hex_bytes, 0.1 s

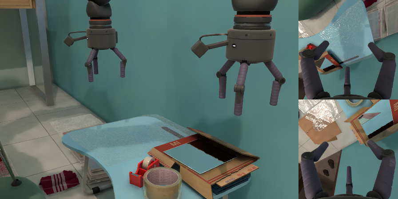R 184 178 531, 0 100 0, -53 0 85, 102. L -139 194 848, 0 100 0, -53 0 85, 102. Camera 649, 0 30 95, 100 0 0

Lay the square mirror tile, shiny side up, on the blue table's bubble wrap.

7DC8398747DB7C182B64677274E86C7FA7CA891646
